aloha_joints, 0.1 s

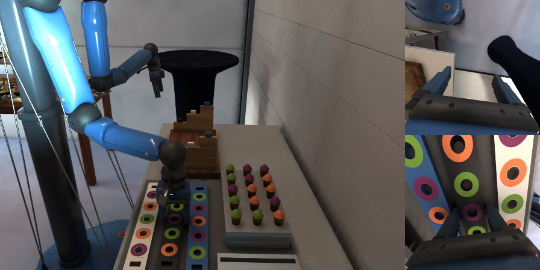R joints 27 10 80 0 -91 -116, 452 -403 26, -1 0 -100, -100 2 1, 59. L joints 53 -9 124 7 -109 -51, 283 442 148, 15 1 -99, 0 100 1, 94. Torso joints 831. Base. Camera 540 -1088 638, -1 90 -44, 100 2 1
[0.925, -0.163, 2.158, 0.120, -1.900, -0.882, 1.00, 0.466, 0.177, 1.398, -0.003, -1.582, -2.020, 0.63, 0.831, 0.000, 0.000, 0.000]

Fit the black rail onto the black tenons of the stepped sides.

[0.925, -0.163, 2.158, 0.120, -1.900, -0.882, 1.00, 0.465, 0.178, 1.394, -0.003, -1.578, -2.020, 0.21, 0.831, 0.000, 0.000, 0.000]
